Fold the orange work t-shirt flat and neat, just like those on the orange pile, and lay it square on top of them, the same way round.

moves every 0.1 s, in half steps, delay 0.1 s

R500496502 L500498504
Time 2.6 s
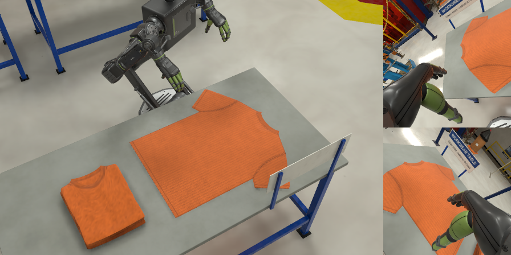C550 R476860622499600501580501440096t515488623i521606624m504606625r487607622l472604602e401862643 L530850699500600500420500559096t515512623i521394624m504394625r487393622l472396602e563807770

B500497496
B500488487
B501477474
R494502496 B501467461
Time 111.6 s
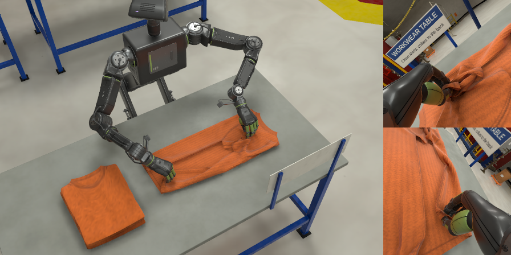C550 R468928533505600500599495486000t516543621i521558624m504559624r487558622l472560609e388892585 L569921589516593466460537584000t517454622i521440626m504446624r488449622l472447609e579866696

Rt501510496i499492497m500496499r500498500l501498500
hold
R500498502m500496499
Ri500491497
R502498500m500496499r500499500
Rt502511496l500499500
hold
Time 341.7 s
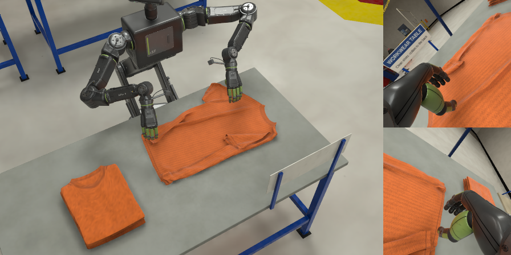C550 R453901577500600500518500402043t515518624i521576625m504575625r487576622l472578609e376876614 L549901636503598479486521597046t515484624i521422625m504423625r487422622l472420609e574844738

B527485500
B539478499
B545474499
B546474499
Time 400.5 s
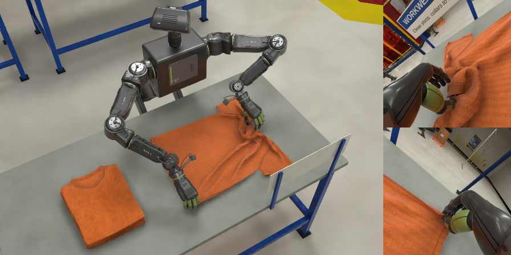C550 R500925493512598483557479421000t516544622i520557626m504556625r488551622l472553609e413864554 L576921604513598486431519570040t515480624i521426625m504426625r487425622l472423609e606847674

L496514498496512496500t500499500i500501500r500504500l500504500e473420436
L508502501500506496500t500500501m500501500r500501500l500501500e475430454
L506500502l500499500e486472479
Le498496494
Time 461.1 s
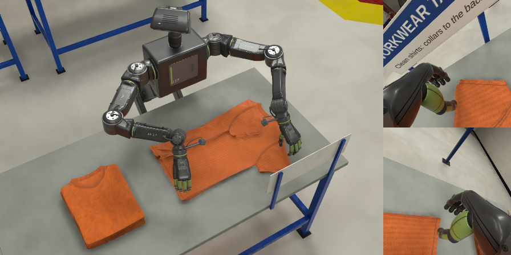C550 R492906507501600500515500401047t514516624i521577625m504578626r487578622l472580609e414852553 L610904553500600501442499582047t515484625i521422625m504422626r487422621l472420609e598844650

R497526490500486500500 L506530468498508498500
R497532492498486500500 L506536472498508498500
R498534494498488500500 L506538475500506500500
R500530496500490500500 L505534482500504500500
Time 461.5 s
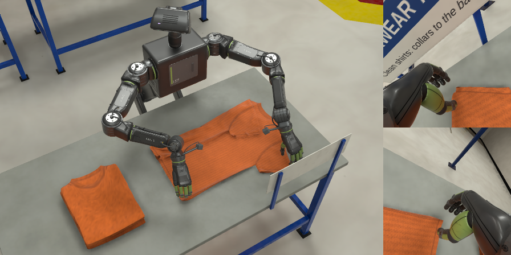C550 R492914504500600500527500404047t514516624i521577625m504578626r487578622l472580609e412856553 L612913545500600501447499585047t515484625i521422625m504422626r487422621l472420609e594851641

R500526498500490500500 L501530488498504500500
R500518500 L502520494
R498508500500496500500 L502510498500502500500
R500502500 L500504500
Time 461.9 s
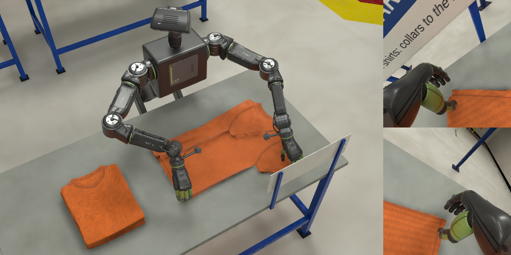C550 R492918503500600500531500405047t514516624i521577625m504578626r487578622l472580609e412858553 L613918542500600500449500586047t515484625i521422625m504422626r487422621l472420609e592854638

hold
hold
R500496504
hold
hold
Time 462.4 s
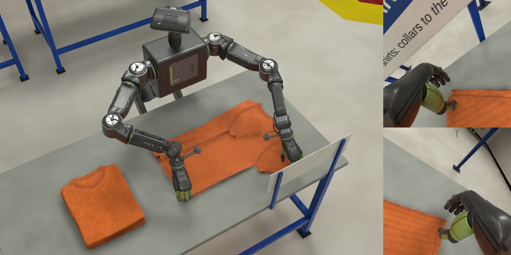C550 R492919503500600500532500405047t514516624i521577625m504578626r487578622l472580609e412858553 L612919542500600501449499586047t515484625i521422625m504422626r487422621l472420609e591855638

R500496502 L500498504
R500494502 L500496504
L500496504
hold
hold
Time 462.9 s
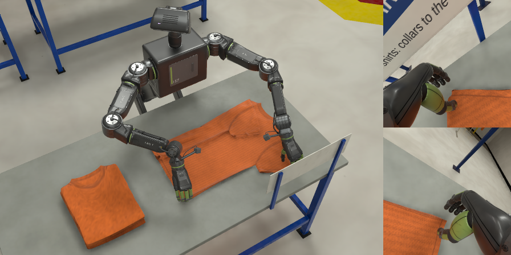C550 R492918503500600500532500405047t514516624i521577625m504578626r487578622l472580609e412858553 L613918542500600501449499586047t515484625i521422625m504422626r487422621l472420609e592855638

R500500504 L500500504
R500502504 L498502504
R502504504500498500500 L496506506500502500500
R502508502500496500500 L494508506
R500514504498496500500e502502500 L494512506498502500500
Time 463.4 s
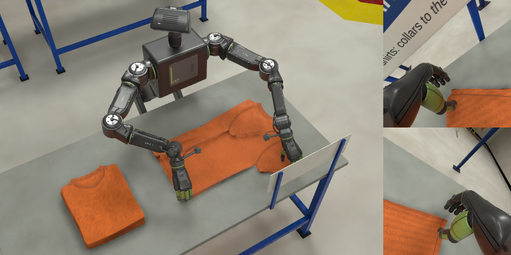C550 R492919504500600500533500406047t514516624i521577625m504578626r487578622l472580609e412859553 L612919543500600501450499587047t515484625i521422625m504422626r487422621l472420609e592855638

R500516504498496500500e502504500 L494514506498504500500
R500518504500496500500e502506500 L496516506500504500500
R500522504500496500500 L496520506
R500522504500496500500 L496520504500502500500
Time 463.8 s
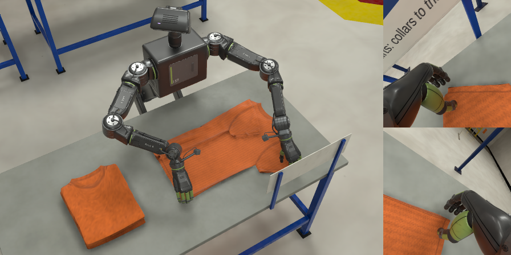C550 R492924504500600500536500407047t514516624i521577625m504578626r487578622l472581609e412860553 L611924544500600500452500588047t515484625i521422625m504422626r487422621l472420609e592857639

R500520504500496500500 L498518504500504500500
R500516502 L498514504
R500510502 L498508502
hold
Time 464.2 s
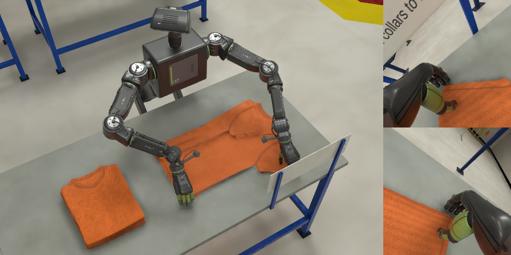C550 R492928504500600500538500408047t514516624i521577625m504578626r487578622l472580609e412862553 L611928544500600500454499589047t515484625i521422625m504422626r487422621l472420609e592859639

hold
Rt501500500
Lt501500499
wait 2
R498498504t501503500i500499500m500499500r500494500l500494500 L498500504t501495500i499502500m500502499r500506500l500506500
R498500504t501509499i500496500m500497499 L498500506t501487499i499507499m500504499
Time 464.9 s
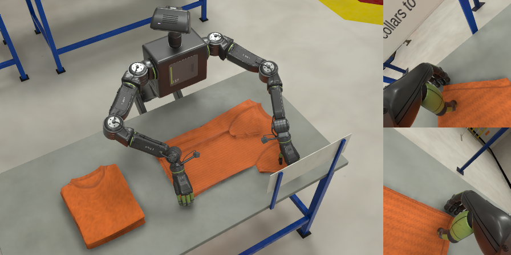C550 R492929504500600500538500408047t515516624i521577625m504578626r487578622l472580609e412862553 L611928544500600500454499589047t515484624i521422625m504423626r487422621l472420609e592859639

R498500506t500505500i500495500m500495500r500497500l500496500 L498500506t502480497i499510499m500506499
R498500506t500504500i500498500m500498500r500498500l500497500 L498502506t502479496i500511498m500507499r500504500l500503500
R498500504t501510499i499495500m500497500r500497500l500497500 Lt501484496i500509498m500507499r500505500l500505500
R498500504t502518496i499491498m500495498r500496500l500496500 L498500506t500490497i500508498m500507499r500506500l500506500
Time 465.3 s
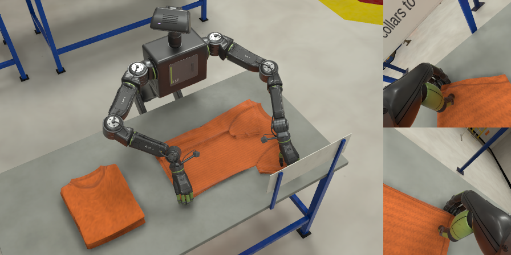C550 R492929505500600500538500408037t515522624i521573625m504574625r487572622l472574609e412862554 L611928545500600500454500589017t517464621i521434624m504430624r487429622l472427609e593859640

R496500506t502520495i500489498m500493498r500496500l500497500 L496498506t500493498i500506499m500506499r500506500l500506500
Rt501515496i500491498m500493499r500496500l500496500 L498498506i500505500m500505500r500505500l501505500
R498498506t500508498i500494499m500494500r500496500l500495500 L498496506t500496499i500504500m500504500r500504500l501504500
R498498506t500505499i500495499m500495500r500496500l501495500 L498496506t500496499i500504500m500504500r500504500l500504500
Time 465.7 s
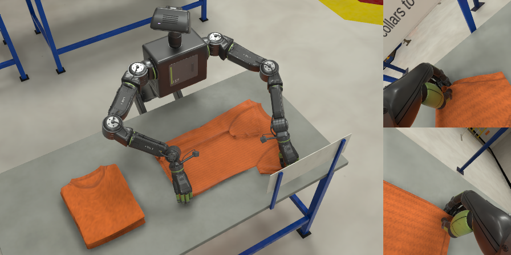C550 R492929506500600500538500408009t517541620i521562623m504567624r487567622l472570609e411862554 L610929545500600500454499589003t517457619i521440623m504436623r487436622l472434609e593859641

R498496506t500504499i500496499m500496499r500496500l501496500 L498498506t500495499i500505499m500504500r500504500l500504500
R498496506t500505499i500495500m500496500r500496500l500496500 L496498506t500494499m500504500
R498498506m500497500r500496500l500497500 L496498506t501493498i500506498m500504499r500503500l500503500
R498498506t500506498i500494499m500497500r500497500l500497500 L498498506t501492497i500507498m500504499r500503500
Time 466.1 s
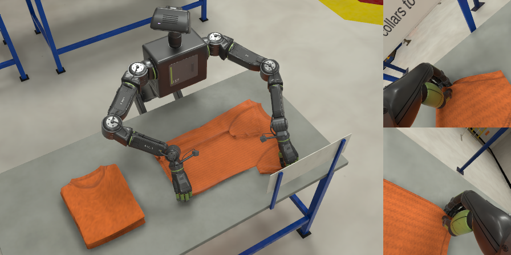C550 R491929507500600500538500408001t517544620i521559624m504561624r487562622l472563609e410862554 L610928546500600500454500589000t517456620i521441624m504441624r487441622l473439609e594859642

R496498506t500507497i500493498m500496499r500497500l500497500 L498498506l500503500
Rt500508497r500497500l500497500 L496498506t500492497i499508498m500503499r500502500
R498498506i499493498m500496499 L496498506
R498498506t500509497i499492498r500498500l500498500 L498498506t500491497r500501500l500501500
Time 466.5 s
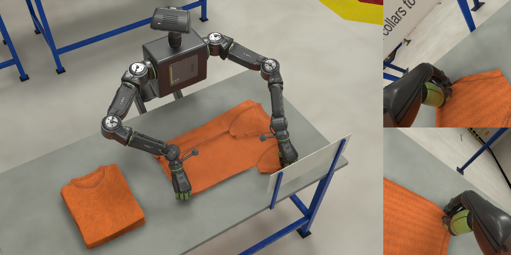C550 R491929508500600500538500408000t517544620i521559624m504559624r487558622l472560609e410862554 L609928547500600500454500589000t517456620i521442624m504443624r487444622l472442609e594858642

Li500509497m501504499r500501500l500501500
Rt500510496i500491497m500497499r500498500l500498500 Lt501490496r500502500l500501500
Rm500496499 Li500510497l500501500
Ri500490497 Lm500504499l500501500
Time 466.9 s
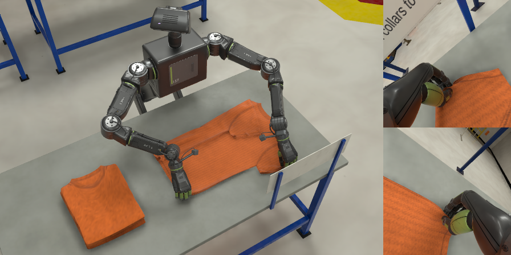C550 R491929508500600500538500408000t517544621i521558625m504557624r487555622l472557609e410862554 L609928547500600500454500589000t517455621i521441625m504443624r487446622l472443609e595858643

Rt500511496l500499500
Rr500499500 Lt500489496i499510497m500504499r500501500l500501500
Ri499490496m501496499l500499500
Rt500512495i499489496r500498500l500499500 Li499511496m500504498l500501500
Lt501488495m500505498r500501500l500501500
Rl500499500
hold
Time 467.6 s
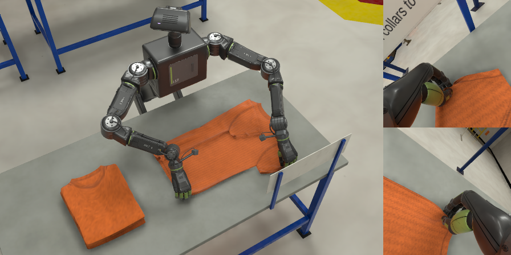C550 R491929508500600500538500408000t517544621i521558625m504556624r487553622l472555609e410862554 L609928547500600500454500589000t517456622i520442625m504444624r487447622l472445609e595858643

L500498504t501487495i500512496l500501500
R500494504 L498494504
R498488504 L498488504r500501500
R496482504 L498478504m501505498
R498480506m500497499 L498472506
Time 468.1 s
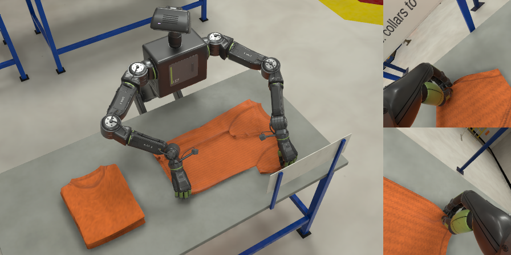C550 R490928508500600500538500408000t517544621i521558625m504555624r487553622l472555609e409862554 L609927548500600501454499589000t517455622i521442626m504445624r487448622l472446609e595858643

R498478506 L496472506t500487494
R496480504 L496478504l501501500
R498486504t500512495 L498482504
R500492504 L500490504
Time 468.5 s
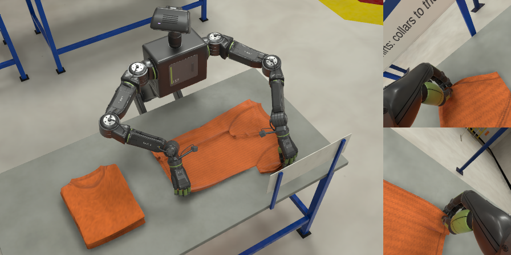C550 R490924509500600500538500408000t517544621i521558625m504554624r487553622l472555609e408860555 L609922548500600500454500589000t517455622i521442626m504445625r487449622l472447609e596855645

Ri499488496
Rm500497499r500499500l500499500
Rt501513495 L498498502
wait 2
R498494502i500487495 L498490504
